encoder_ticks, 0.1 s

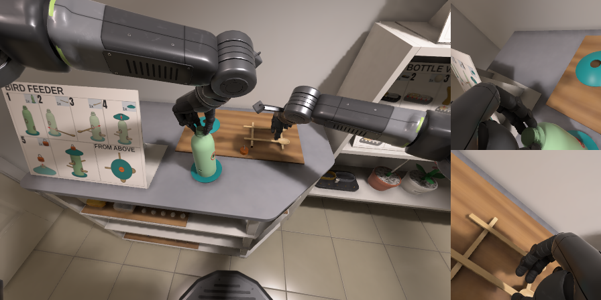R joints 98 38 -98 94 55 -67 71, 612 -168 65, 0 -1 -100, 100 -9 0, 19, tips 15 30 124, 24 64 125, 6 64 125, -10 40 66, -21 39 59. L joints 130 14 -111 100 91 -100 133, 488 79 198, 2 2 -100, -58 -81 -2, 17, tips 15 -29 124, 24 -61 126, 6 -62 125, -10 -43 56, -22 -42 51. Torso joints 204. Base. Camera 144 2 506, 66 2 -75, 3 -100 0
3167,2479,938,3116,2671,1280,2851,19,15,30,124,24,64,125,6,64,125,-10,40,66,-21,39,59,3526,2203,790,3189,3086,905,3558,17,15,-29,124,24,-61,126,6,-62,125,-10,-43,56,-22,-42,51,204,0,0,2048

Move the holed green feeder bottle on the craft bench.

3167,2479,938,3116,2671,1280,2851,19,15,30,124,24,64,125,6,64,125,-10,40,66,-21,39,59,3522,2204,788,3191,3083,907,3562,2,17,-42,120,22,-52,123,6,-57,123,-10,-44,56,-22,-42,51,204,0,0,2048
